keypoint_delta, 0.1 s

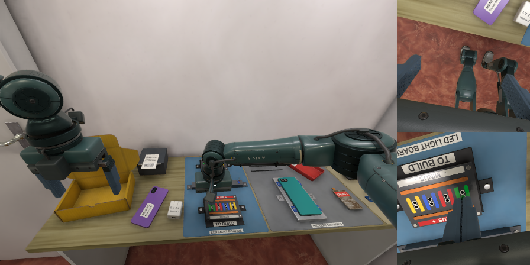R 45 481 336, 1 100 0, -100 1 -6, 0. L -240 278 220, 0 100 0, 100 0 6, 110. Base. Camera 536, 0 52 85, 100 0 0

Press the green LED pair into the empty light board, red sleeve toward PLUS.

R500501500504500500496500500 L500500500 B500500500
